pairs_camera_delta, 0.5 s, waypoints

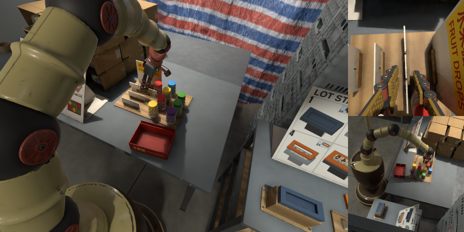R -154 -164 880, -36 51 78, 41 -67 62, 30. Base. Camera 632, 4 -65 -76

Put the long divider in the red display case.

position x=-1 y=+9 z=+11 rotation rx=+0.1 ry=+0.1 rz=+0.0
